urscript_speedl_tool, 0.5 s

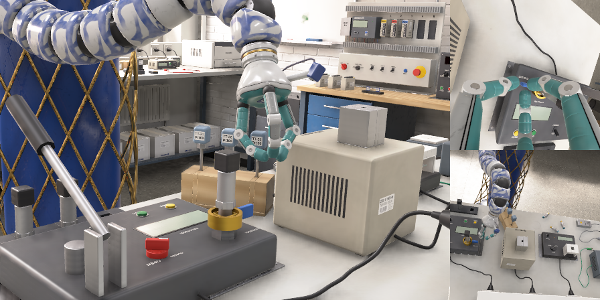R 80 200 842, 13 87 -47, -81 -18 -55, 12, tips 0 -18 143, 11 6 142, -11 6 142. Camera 375, 1 23 97, 100 -3 0

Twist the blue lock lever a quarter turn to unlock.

speedl(in_tool([-0.016, -0.003, 0.002, 0.01, 0.02, -0.31]), a=5)
rq_move(197)
set_thumb([0.000, -0.030, 0.014])
set_index([0.044, 0.025, 0.023])
set_middle([-0.044, 0.025, 0.023])
